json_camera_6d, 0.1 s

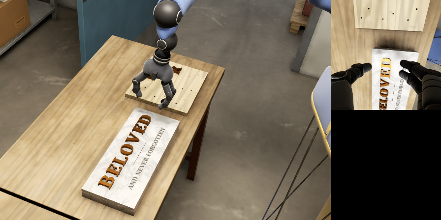R -53 -45 1581, -21 72 66, 92 38 -12, 72, tips 0 -49 175, 15 46 176, -15 46 176. Base. Camera 1182, 8 -72 -69
{"arm": {"position": [-0.053, -0.045, 1.581], "rotation": [0.341, -0.577, 0.742, 0.916, 0.383, -0.123], "gripper": 0.072, "thumb": [0.000, -0.049, 0.175], "index": [0.015, 0.046, 0.176], "middle": [-0.015, 0.046, 0.176]}, "base": [0.000, 0.000, 0.000]}

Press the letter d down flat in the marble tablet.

{"arm": {"position": [-0.029, -0.089, 1.584], "rotation": [0.332, -0.564, 0.756, 0.890, 0.453, -0.053], "gripper": 0.078, "thumb": [0.000, -0.050, 0.176], "index": [0.015, 0.050, 0.178], "middle": [-0.015, 0.050, 0.178]}, "base": [0.000, 0.000, 0.001]}
